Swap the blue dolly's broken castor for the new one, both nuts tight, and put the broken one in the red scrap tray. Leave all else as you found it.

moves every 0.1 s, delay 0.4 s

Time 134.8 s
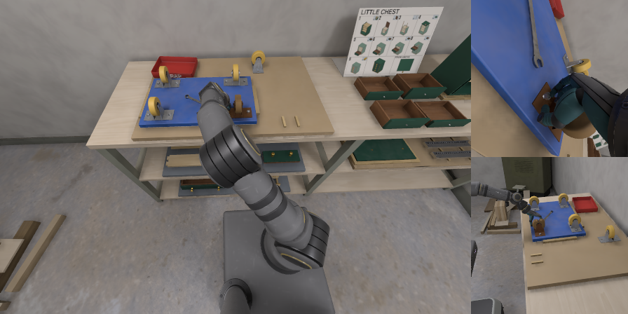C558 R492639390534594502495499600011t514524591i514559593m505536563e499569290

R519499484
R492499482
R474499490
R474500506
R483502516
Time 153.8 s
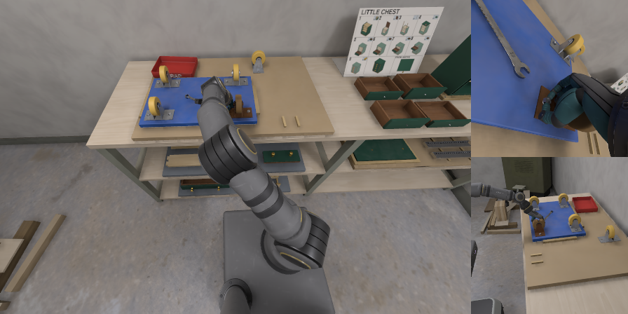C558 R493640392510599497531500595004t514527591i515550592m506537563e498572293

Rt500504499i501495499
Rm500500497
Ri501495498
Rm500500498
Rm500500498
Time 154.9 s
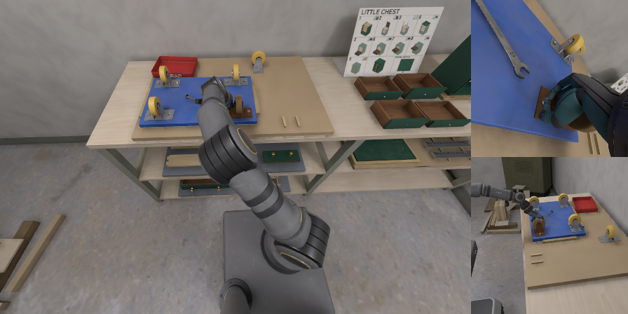C558 R493640392510599497531500595003t515528590i515549592m506537554e498572293

R500498499500518500500
R501499500500518500500
R501499500500507500500
R501499500500494500500
R501498500500484500500
R501498500500481500500
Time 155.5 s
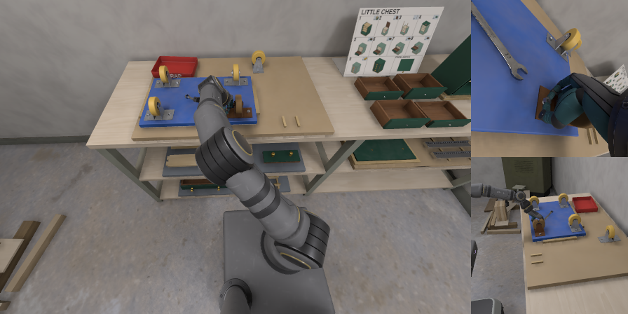C558 R493640392509600496542500591002t515528590i515549592m506537553e496575294

R500498500500484500500
R501498500500488500500
R500497500500494500500
R501495500500499500500
R500491502
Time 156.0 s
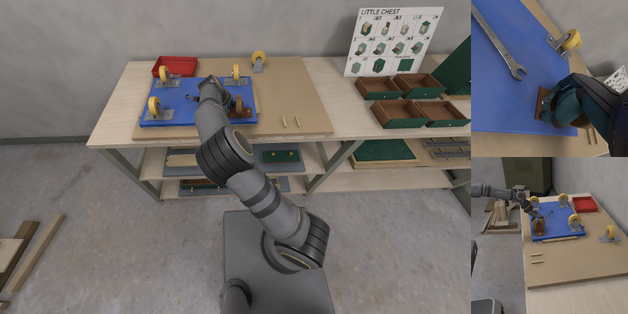C558 R493639392509599496537500593002t515528590i515549592m506537553e497573294

R500489505500499500500
R499492512500492501500
R497496517500485501500
R496500521500481502500
R496501522500479502500
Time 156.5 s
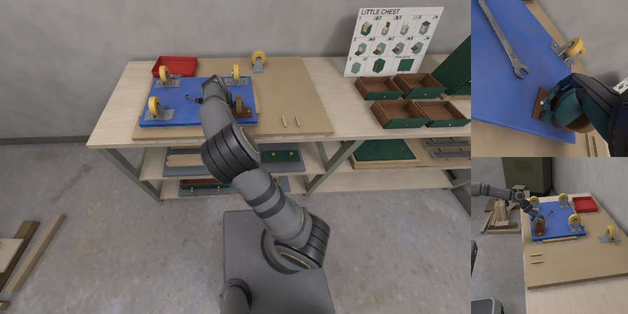C558 R493638392510599497528500596002t515528590i515549592m506537553e499571293

R496502522500479502500
R497502522501478502500
R496502522501478502500
R497502522501479502500
R497506519500483501500
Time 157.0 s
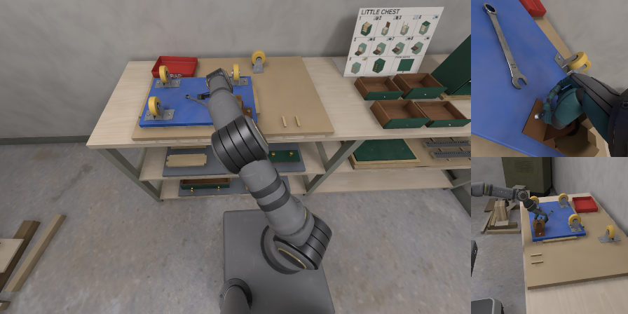C558 R492636399509600499508501600002t515528590i515549592m506537553e504571299

R498511514500487501500
R499513508
R500510503
R501506501
hold
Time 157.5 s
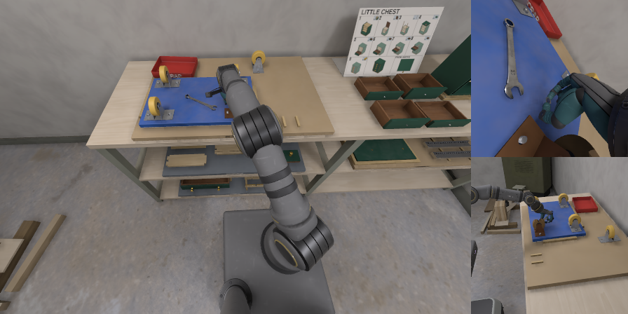C558 R490638408507600502477500597002t515528590i515549592m506537553e513573308

hold
hold
Rt500502499i500498499
Rt500501500i500499500
Rt500499500i500501500
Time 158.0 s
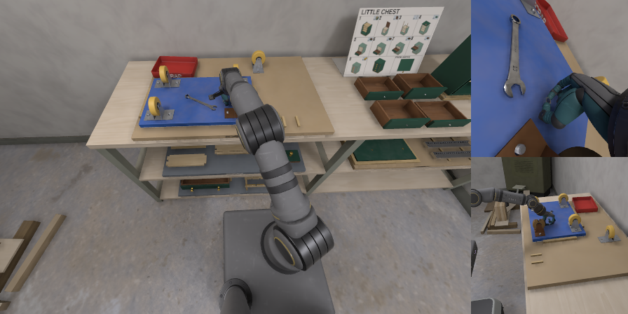C558 R489642410507600502471500596002t515528590i516549591m506537553e514576311

Rt500498500i500502500
Rt500498500i500503500
Rt500497500i500503500
Rt500497500i500504500
Rt500499500
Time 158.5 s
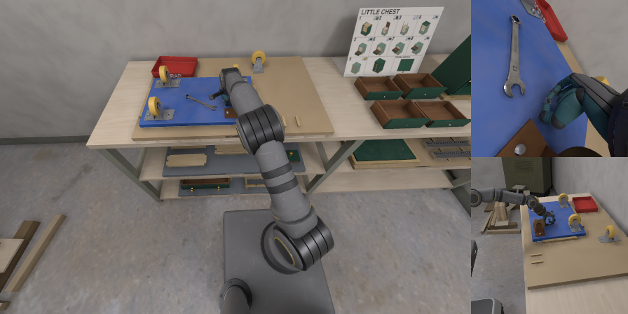C558 R489642410507600502471500596004t514526590i515549592m506537553e514576311

R501496500i499503500
R501490500t500501500
R503476498502504502500m500500502
R505459494504510504500m500500505
R514448489504516507500
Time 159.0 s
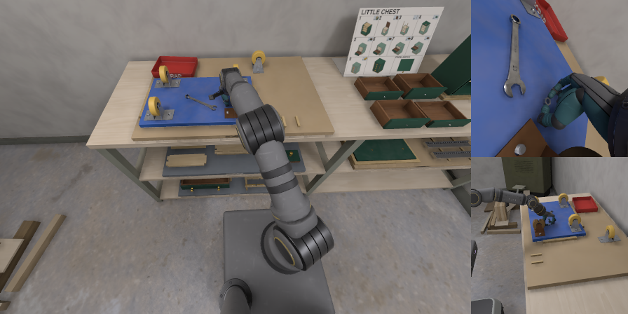C558 R489642410507600502471500596010t514523590i515553591m506537553e514576311

R526445485503518511500m500500505
R541456484500515514500m499500504e520470474
R556473483496509517500m499499504e533473481
R562493482494504517500
R559510481494501516500m500500501
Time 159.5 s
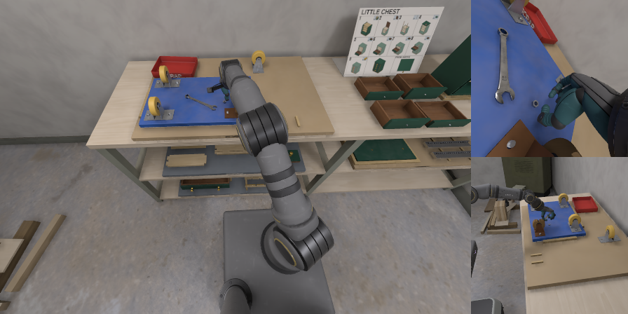C558 R491630409503600505480496598010t514524590i514555591m506537557e514570306

R545524480495500512500
R529535481497499508500
R516541481
R509543483
R505538485
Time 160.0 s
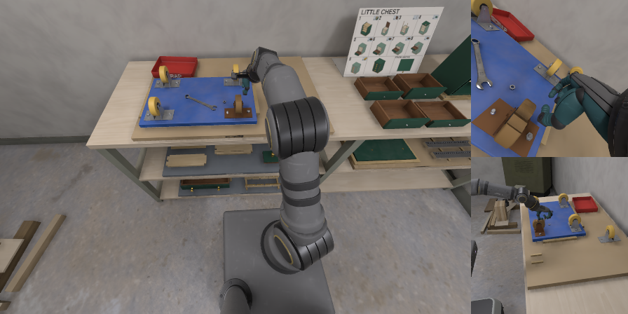C558 R511620401481598502495497600009t514524590i514555591m505536562e527559298

R503529489
R501517493
R501508495
R492502496
R477500497
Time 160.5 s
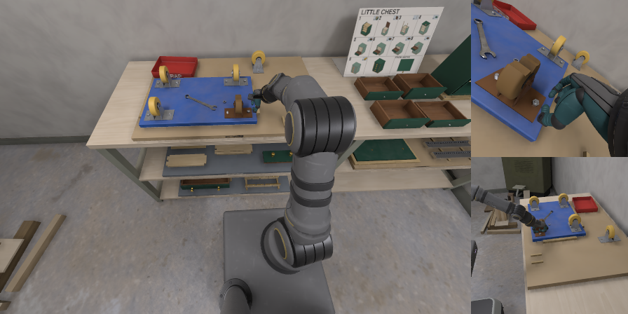C558 R519636393474596499494499600009t514524590i514555591m505536562e534558297

R471500504
R476500514
R496500518i500496499
R520499516i500498500
R530500503i500499500
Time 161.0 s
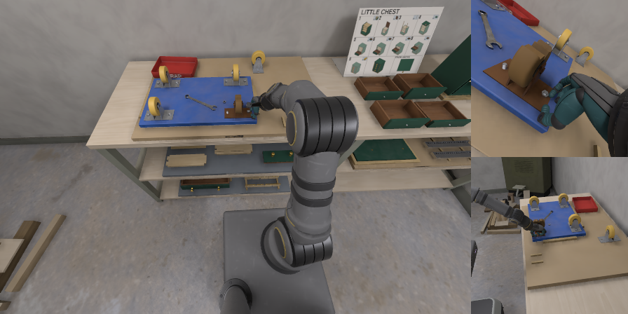C558 R517641391474597500495499600010t514524590i514557592m505536562e534558297

R525499488
R507499483t496503499
R481499485
R471500497
R477500512499500500500
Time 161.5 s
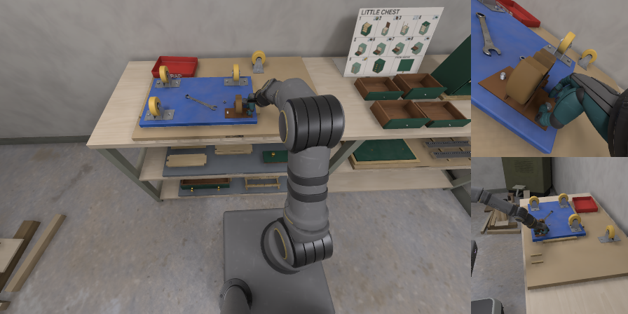C558 R516641396474597499494500600012t518521591i514555592m505537562e533560301

R496501518
R521500516
R530500503
R525499487
R507499483
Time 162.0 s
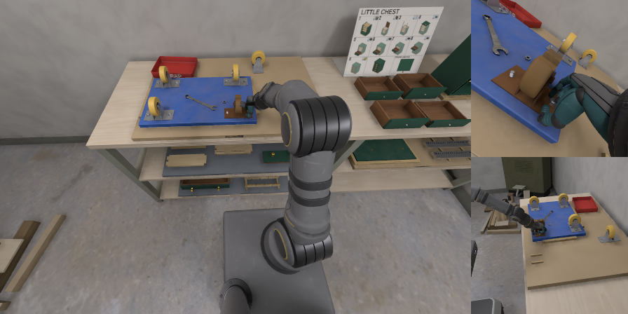C558 R513641392474597499495499600010t514524590i514557592m505537562e532559298

R481499485
R472499498
R478500512
R496501518
R520500516
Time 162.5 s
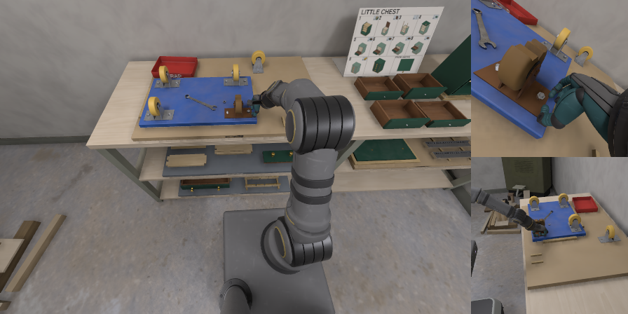C558 R519641392474597499495500600010t514523591i514555592m505537562e534558298

R529500503
R525499487
R507499482
R481499485
R472499498
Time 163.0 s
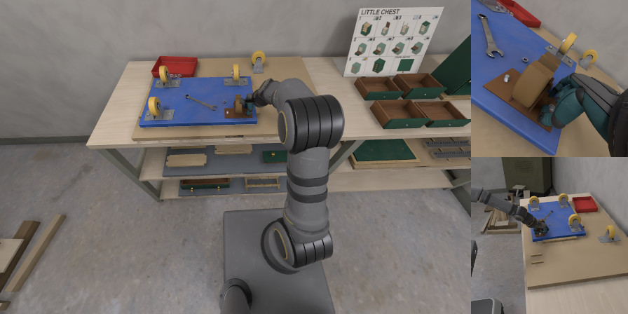C558 R513641396474597498495500600010t516523591i514555592m505537562e532560301

R477500513e485508509
R488501517e488510513
R497500514
hold
hold
